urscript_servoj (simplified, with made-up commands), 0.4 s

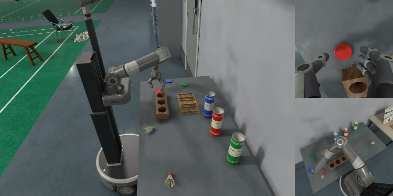R joints 0 69 63 114 117 -69 -37, 381 369 62, 3 -1 -100, 95 -30 3, 90, tips 0 -58 176, 30 56 178, 0 56 178, -30 56 178. Torso joints 777. Base. Camera 351 -1265 1133, -4 81 -59, 100 -2 -9
servoj([-0.0040, 1.2084, 1.0952, 1.9866, 2.0500, -1.1980, -0.6463])
rq_move(104)
set_thumb([0.000, -0.058, 0.176])
set_index([0.030, 0.056, 0.178])
set_middle([0.000, 0.056, 0.178])
set_ring([-0.030, 0.056, 0.178])
set_torso([0.777])
set_base([0.000, 0.000, 0.0000])

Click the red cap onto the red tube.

servoj([-0.0231, 1.2743, 1.0494, 1.9635, 1.9678, -1.1739, -0.6275])
rq_move(103)
set_ring([-0.030, 0.057, 0.178])
